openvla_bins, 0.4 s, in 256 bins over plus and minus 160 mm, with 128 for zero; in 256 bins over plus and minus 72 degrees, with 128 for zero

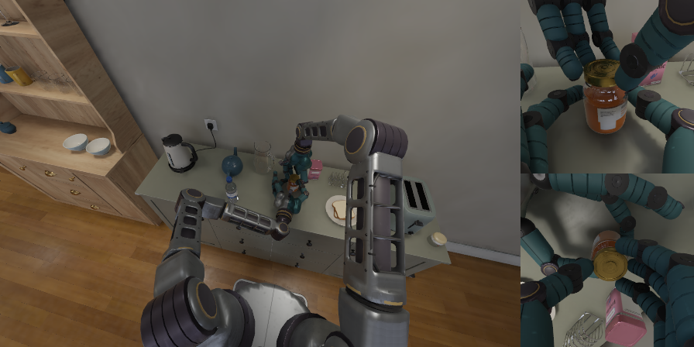R 207 21 1189, -1 62 78, -39 -73 57, 53, tips 0 -37 230, 37 24 231, 0 45 235, -37 26 231. L 206 61 1233, 31 -64 70, 95 25 -19, 63, tips 0 44 231, 37 -125 232, 0 -47 234, -37 -125 232. Camera 1927, 0 -62 -79

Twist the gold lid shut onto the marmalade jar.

128 128 128 127 179 193 48 128 128 128 128 128 128 128 128 128 128 128 128 128 128 128 128 128 128 61 128 128 128 128 128 128 128 128 128 128 128 128
